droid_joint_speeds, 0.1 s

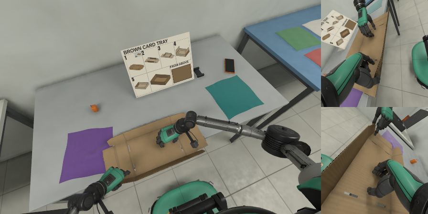R joints 48 29 -68 90 74 -56 -40, 426 17 818, 0 0 -100, 7 100 0, 48, tips 15 15 125, 21 77 126, 4 78 126, -12 78 122, -28 80 109. L joints -10 93 -26 121 102 -23 -44, 329 283 843, -1 -1 -100, -57 82 0, 23, tips 16 -29 123, 15 -90 127, 6 -44 74, -10 -40 66, -21 -39 59. Torso joints 313. Base. Camera 201 111 1601, 49 -15 -86, -34 -94 -4

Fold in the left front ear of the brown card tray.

[0.00, 0.00, 0.00, 0.00, 0.00, 0.00, 0.00, 0.51, 0.000, 0.000, 0.000, 0.000, 0.000, 0.000, 0.000, 0.000, 0.000, 0.000, 0.000, 0.000, 0.000, 0.000, 0.000, 0.48, -0.85, 0.09, -0.17, -0.92, -0.87, 0.59, 0.68, 0.000, 0.000, 0.000, -0.004, 0.029, 0.002, 0.000, 0.000, 0.000, 0.000, 0.000, 0.000, 0.000, 0.000, 0.000, 0.000, 0.000, 0.000, 0.00]
